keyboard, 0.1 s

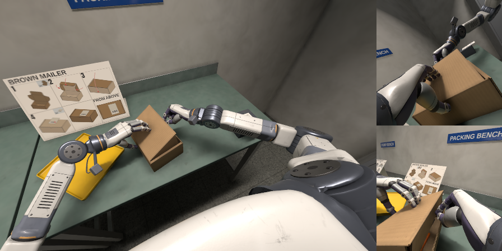R -105 460 414, -69 72 -7, -54 -44 72, 0, tips 10 47 121, 17 51 125, 6 44 66, -10 42 58, -22 41 53. L -198 475 340, 45 80 39, -59 59 -55, 80, tips 15 0 124, 21 -95 126, 4 -95 124, -12 -95 122, -28 -96 106. Base. Head -26 49. Camera 579, 0 76 65, 100 0 0

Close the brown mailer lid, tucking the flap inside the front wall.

R> d1 f3 w1 k1 j1 ring 0 0 -1 little 0 1 -1 L> d1 f1 k1 j1
